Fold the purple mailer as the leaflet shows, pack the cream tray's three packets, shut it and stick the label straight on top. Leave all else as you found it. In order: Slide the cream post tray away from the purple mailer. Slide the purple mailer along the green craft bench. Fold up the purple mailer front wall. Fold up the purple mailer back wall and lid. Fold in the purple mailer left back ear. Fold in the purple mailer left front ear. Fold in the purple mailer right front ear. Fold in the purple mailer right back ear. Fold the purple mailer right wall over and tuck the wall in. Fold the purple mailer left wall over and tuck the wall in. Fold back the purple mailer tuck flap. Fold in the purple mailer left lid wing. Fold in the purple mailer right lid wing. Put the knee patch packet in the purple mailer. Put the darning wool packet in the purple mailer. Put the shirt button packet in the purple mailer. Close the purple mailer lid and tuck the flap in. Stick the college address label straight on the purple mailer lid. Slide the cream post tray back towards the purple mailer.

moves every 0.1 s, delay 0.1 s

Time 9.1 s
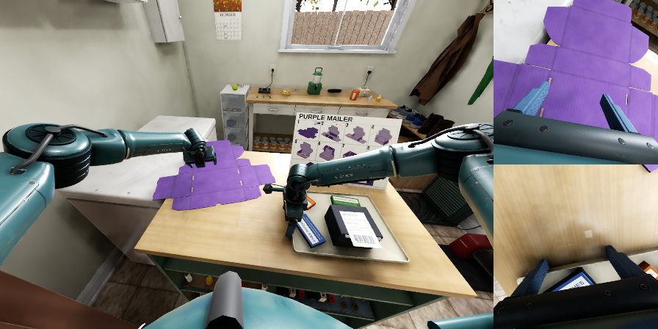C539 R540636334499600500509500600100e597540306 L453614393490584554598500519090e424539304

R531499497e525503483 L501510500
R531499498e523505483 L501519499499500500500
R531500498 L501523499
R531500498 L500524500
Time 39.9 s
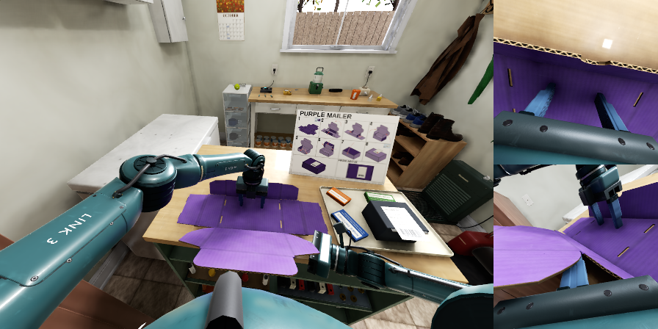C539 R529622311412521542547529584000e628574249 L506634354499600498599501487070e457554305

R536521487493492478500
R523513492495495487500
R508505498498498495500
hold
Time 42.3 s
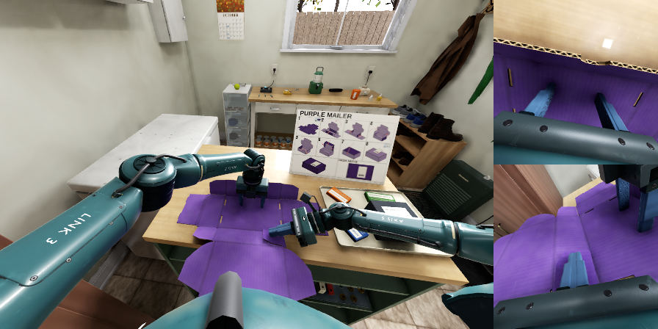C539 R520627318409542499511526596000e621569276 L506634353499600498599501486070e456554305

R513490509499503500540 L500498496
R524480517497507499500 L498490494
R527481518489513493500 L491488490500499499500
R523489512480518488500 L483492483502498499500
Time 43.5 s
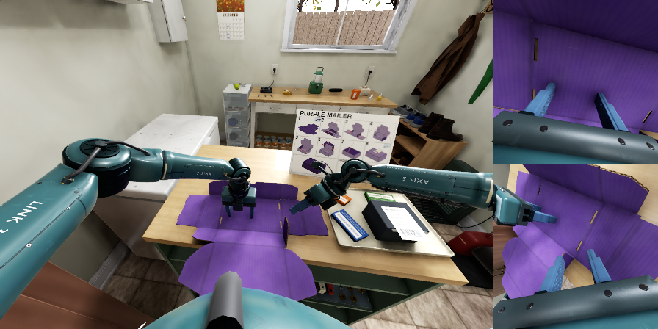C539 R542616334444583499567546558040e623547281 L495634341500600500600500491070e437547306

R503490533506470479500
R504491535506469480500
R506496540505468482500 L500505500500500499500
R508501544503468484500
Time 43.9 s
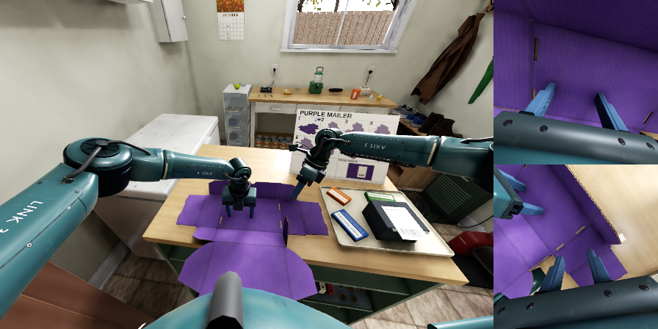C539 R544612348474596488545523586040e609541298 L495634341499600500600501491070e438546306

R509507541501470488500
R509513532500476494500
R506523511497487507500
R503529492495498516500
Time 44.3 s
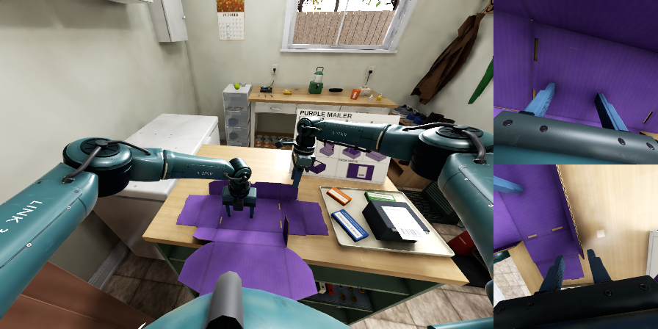C539 R547615363492598483511518598040e591542310 L495634341499600500600501491070e438546306

R503522489497502513500
R500509495
hold
hold
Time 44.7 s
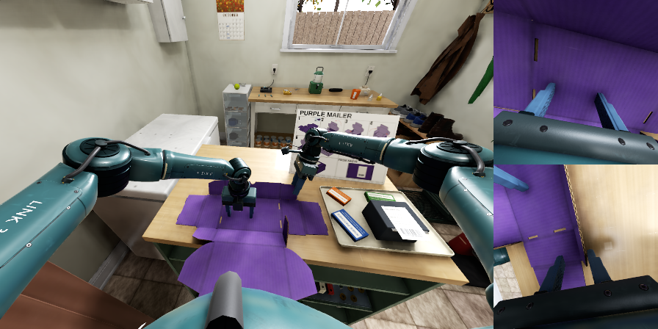C539 R548622360478595479509524597040e594549308 L495634341499600500600501491070e437546306

hold
hold
R499499488499499502490 L500507500
R497498475499499504500 L500509500
R493498470499500505500e524495485
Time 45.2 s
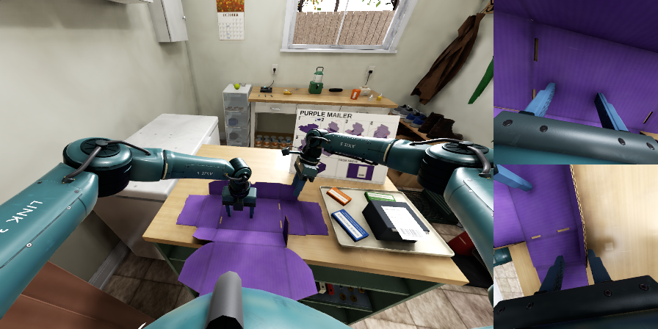C539 R547622356476595478508524597040e596549307 L495634341499600500600501491070e438546306

R487500472498501505500e516497490
R479501476496501506500
R474503481496501506500
R470504491498502507500
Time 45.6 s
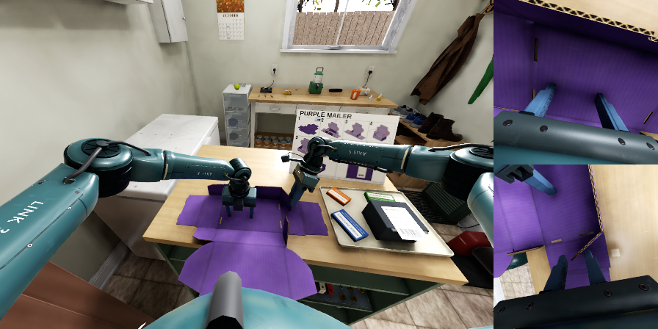C539 R541622345468592476507527596030e603548303 L495634342499600501600501491070e438547306

R468505500500502507500
R468506508505501506500
R470509515510501505500
R474513521514501505500
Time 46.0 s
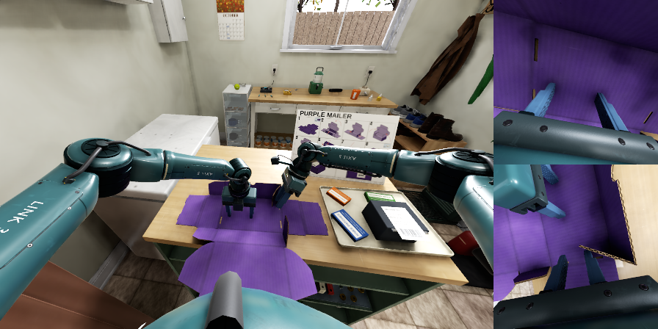C539 R528624346460590481507524597030e600551304 L495634342499600501600501491070e438547306

R481515524516501504500
R490510517511500502500
R496504507505500501500
hold
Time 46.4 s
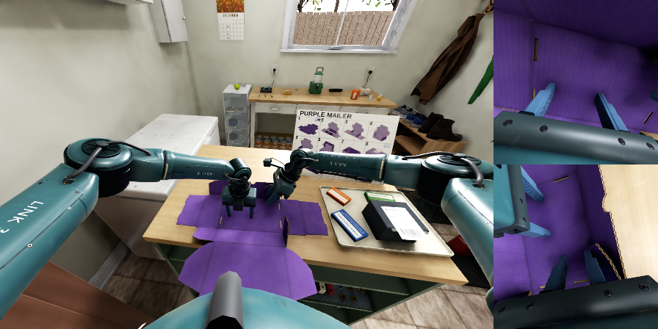C539 R521628353456590497507507600030e597554306 L495634342499600501600501491070e438547306

hold
hold
hold
R501502502
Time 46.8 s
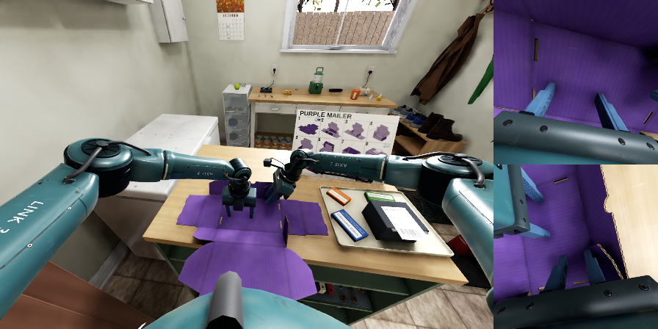C539 R521628353456590497507506600030e597554306 L495634342499600501600501491070e438547306

hold
hold
hold
R508496491492500499500
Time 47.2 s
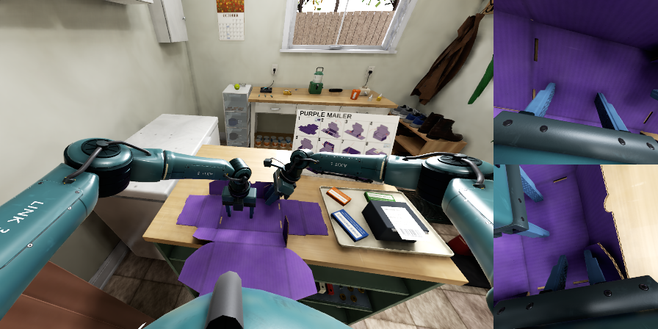C539 R521628353456590497507506600030e597555306 L495634342499600501600501491070e438547306

R516490480486500497500
R520485479488500493500
R518484483494499489500
R517481491502498483500e503472501
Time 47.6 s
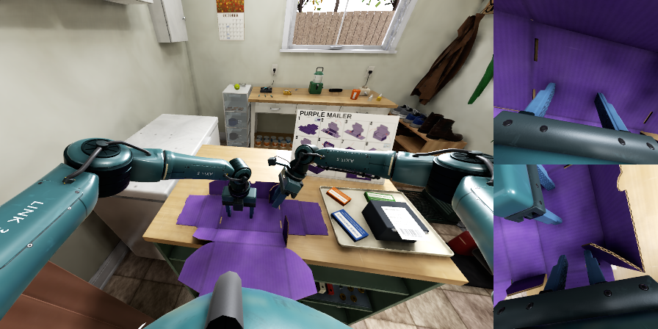C539 R528624346462591485508520598030e599552305 L495634342499600501600501491070e438547306

R517478496509497479500e498466504
R516475498512497477500
R515477499511498478500
R509486500507499485500
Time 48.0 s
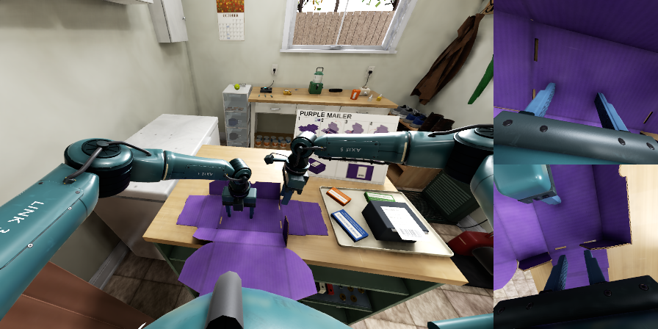C539 R535614343491600496508505600030e600540305 L495634342499600501600501491070e438547306

hold
R501501501
hold
hold
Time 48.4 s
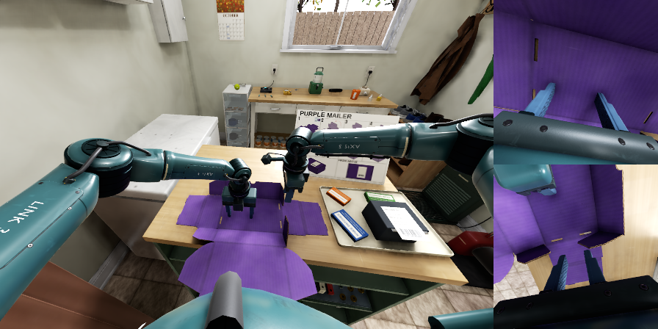C539 R536612343500600500508500600030e598535306 L495634342499600501600501491070e438547306

hold
R499501501
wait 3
R499501501500499500500 L499509500
R497501501 L498509500 B500499499
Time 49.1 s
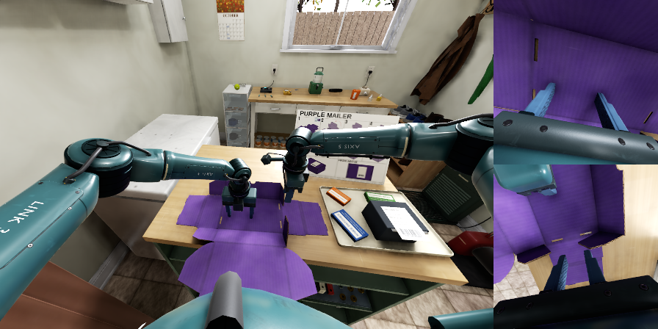C539 R536612343500600500508500600030e598535306 L495634342499600501600501491070e438547306

R495501501 L495509500 B500497499
R494501501 L493509500 B500495498
R493501501 L491509500 B500494498
R491501502 L490509500499499499500 B500493497
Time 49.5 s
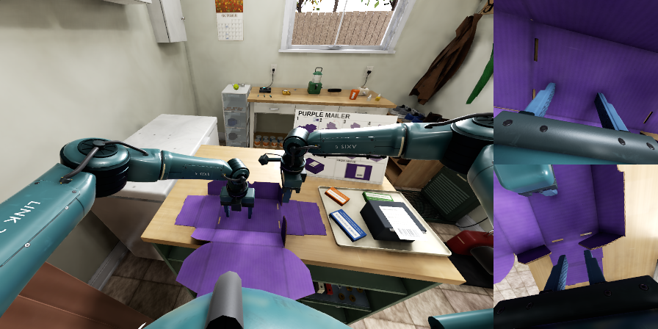C539 R534612343500600500507500600030e596535307 L493634341499600500600501491070e436547306

R488500502500499500500 L488509500 B500492497
R487500501 L486509500 B499491496
R486501501500499500500 L484509500500499499500 B499490495
R483501501500499500500 L482509499 B500488495
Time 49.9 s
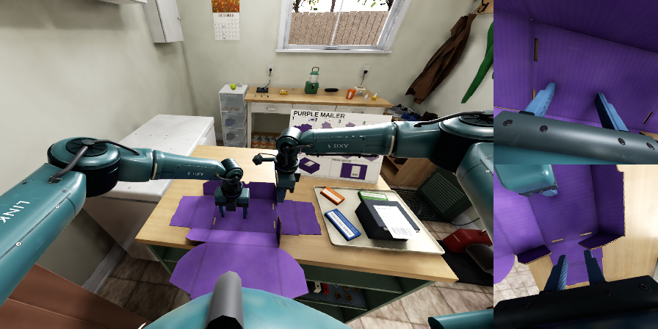C539 R529612343500600500506500600030e592536309 L488634341499600500600501493070e432546306

R481501502500499500500 L480509499 B500487495
R480501502 L479509499499499499500 B499486494
R480501501499498500500 L478509499 B499485493
R479501501 L477509499500499499500 B500484493
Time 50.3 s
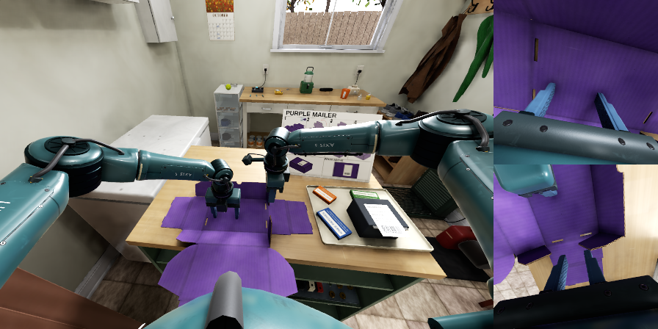C539 R521612343500600500505500600030e586536312 L480634340499600500600501494070e425545304

R478501501500498500500 L477509499500499499500 B500484493
R476501501 L476509499500499499500 B499484493
R476501501500499501500 L475509499500499499500 B499483493
R476501501500499501500 L474509499500499499500 B499483493
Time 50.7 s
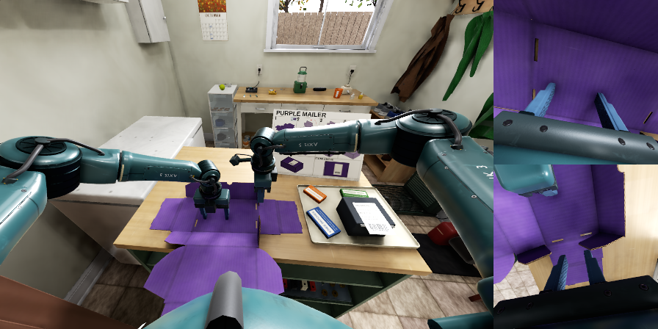C539 R512612343500600500502500600030e578537314 L471634339499600501600501496070e417543302

R476501501500498500500 L474509498499499499500 B499483493
R476501500 L474509498500499499500e482499492 B499483492
R476500500500498500500 L473509498500499500500 B500482492
R477501500 L474509498500499500500 B500483493
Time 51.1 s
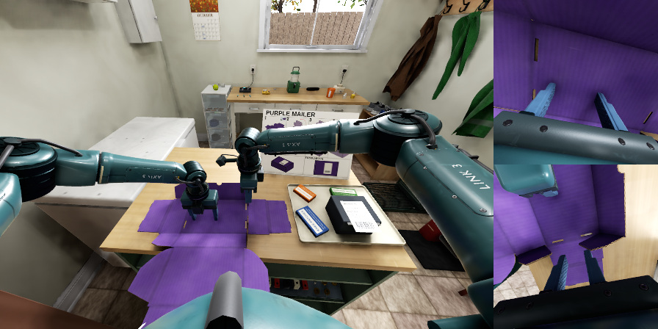C539 R502612343500600500500500600030e569538316 L461634338499600501600501498069e410542299

R477501501500498500500 L475509498499499499500 B499483493
R477501500 L475509498500499499500 B499484493
R478500500500499500500e479499501 L476509498500499500500 B499484493
R479501500500499500500e481498500 L477509498500499500500 B500485494
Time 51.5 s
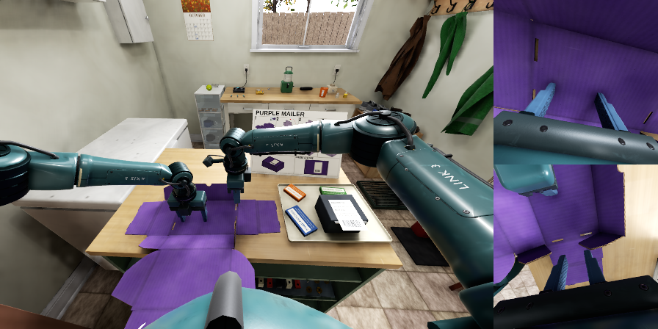C539 R492612342500600500498500600030e561539317 L452634337499600500600501501069e403541296

R479501500 L478509498500499499500 B500486494
R481501500500499500500 L479509498500499499500 B500487494
R482501500500498500500 L480509499500499500500 B499488495
R484501500 L482509499 B499489495
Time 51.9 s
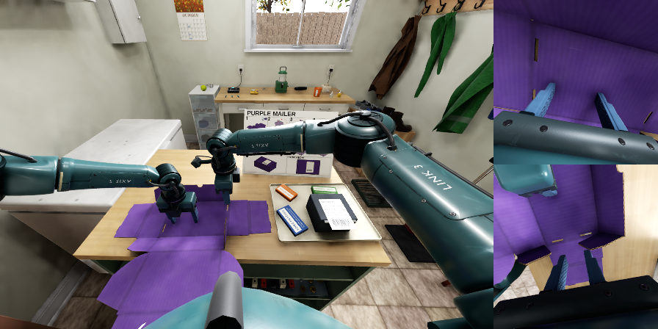C539 R484612342500600500496500600030e553539317 L444634335500600500600500502069e398540292

R486501500 L483509499 B500490496
R487501500 L485509499500499499500 B500491496
R490501501500499500500 L487509500 B500492497
R491502500 L489509500 B500494497
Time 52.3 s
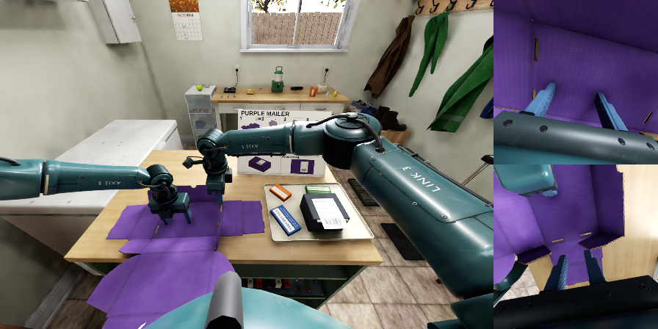C539 R479612341500600500495500600030e547539317 L439634334500600500600500504069e394540289

R493501501 L491509500 B500496498
R495501501 L493509501 B500497499
R497501501 L494509501
hold
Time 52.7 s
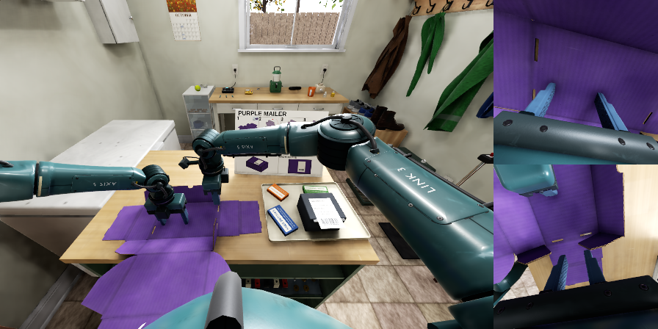C539 R476612341500600501494499600030e545540316 L436634334500600500600500504069e393540288

hold
hold
R499501492502500500540 L499504500500499500500
R499502482504500500540 L498506500
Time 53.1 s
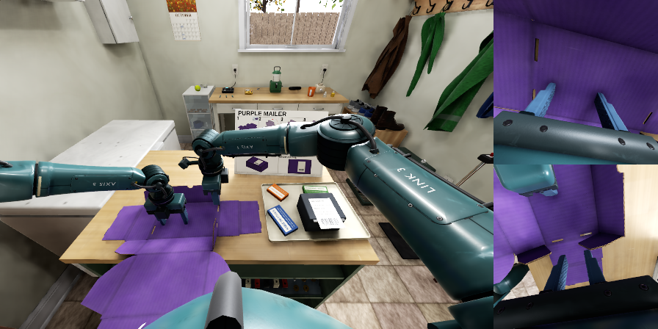C539 R476612341500600501494499600030e545540316 L436634334500600500600500504069e393540288

R499501477506500500540 L498507499500499499500
R500501477506500500540
R500501477506500500540
R500502478505500500540
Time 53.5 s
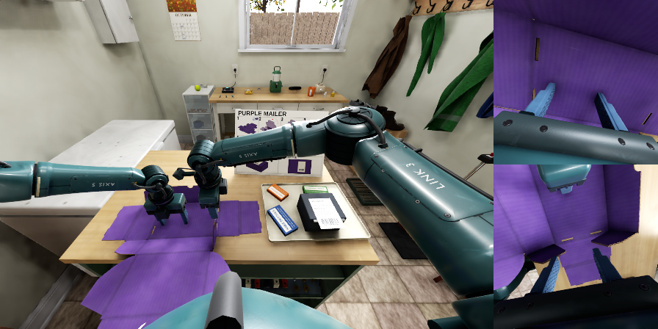C539 R476612331500600509494491599063e548537316 L436634334500600501600500506069e393540287

R499504482504500500540
R499509487503500500533
R499514493
R500515499
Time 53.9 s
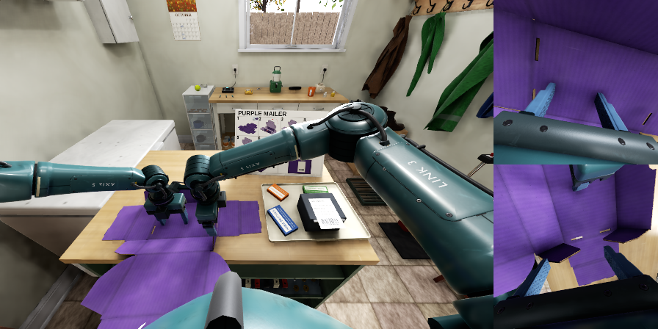C539 R476614324499599516494484599099e548535316 L436634334500600501600500506069e393540287

R499507509
R498498518
R499495525
R499498526
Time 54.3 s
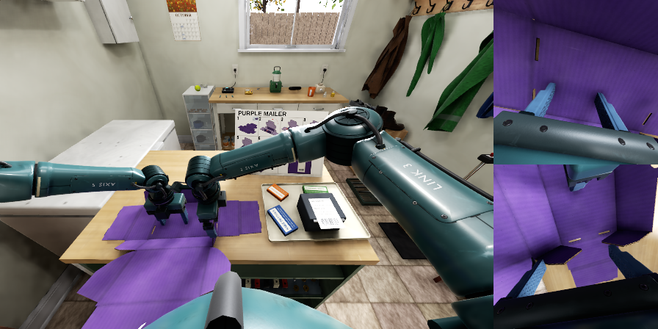C539 R476616328499599514494486599110e547537317 L436634334500600501600500506069e393540288

R499501526
R499505526
R499508526
R499510523
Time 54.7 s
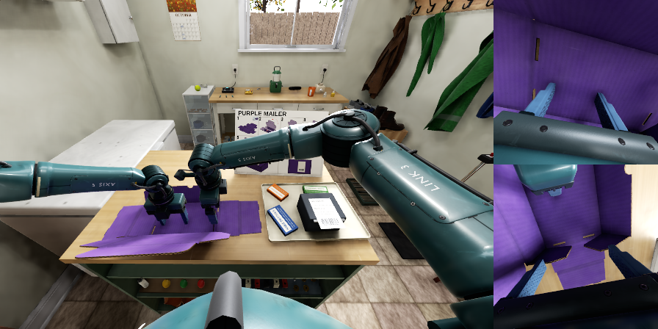C539 R475615338499599514494486599110e547538316 L436634334500600501600500506069e393540288

R499509515
hold
hold
hold
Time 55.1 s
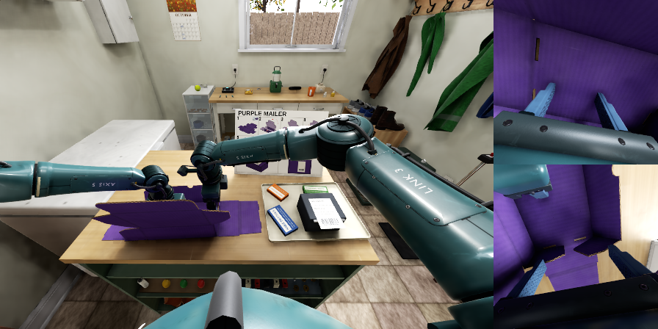C539 R475616342499599514494486599109e545540316 L436634334500600501600500506069e393540288

R499507499498500500460
R499509496494500499460
R499508494494500499460
R499508493496500500460
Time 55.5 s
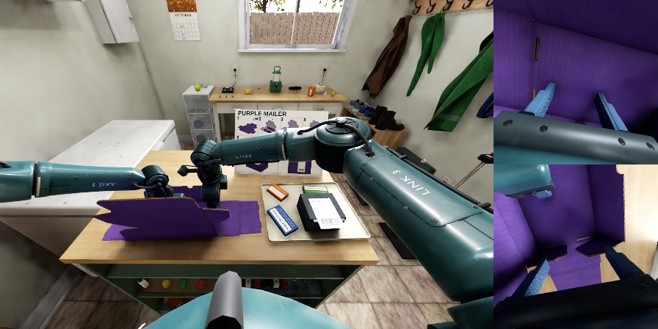C539 R475617341500600509494491599093e544541316 L436634334500600501600500506069e393540288

R500509494495500500461
R500509495494500500500
R500509498495500500500
R500510501497500500500
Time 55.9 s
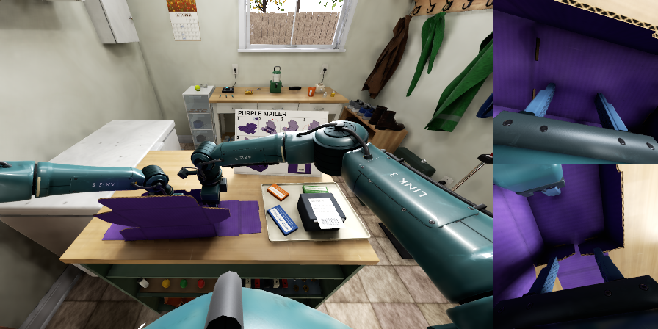C539 R475619338500600501494499600058e544543316 L436634334500600501600500506069e393540288

R500511504
R500512505
hold
hold
R500511505 L497490500499500499460
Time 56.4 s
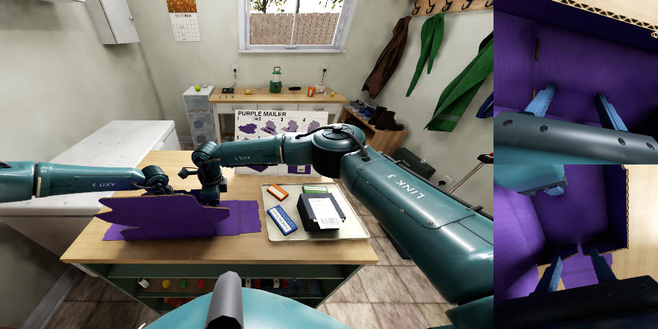C538 R475619338500600499494501600050e544544316 L436634334500600501600500506070e393540288

R500510505 L495474503499500498460
R501510504 L487461512501500495460
L478460518503499492460
L472463523504499491460
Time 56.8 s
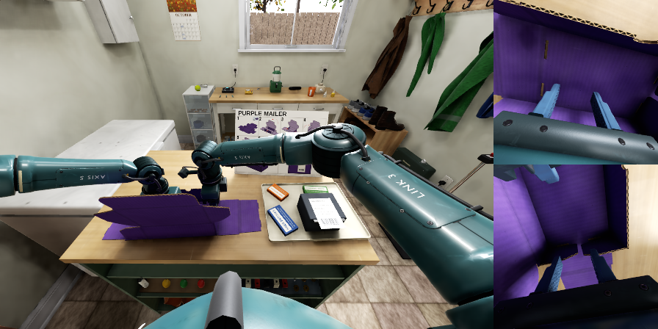C539 R475619338500600499494501600049e544544316 L434625335503600501600497506050e389536284

L470469525504499490460
L466482529504499490500
L461495532505499490500
L459502534506499489500
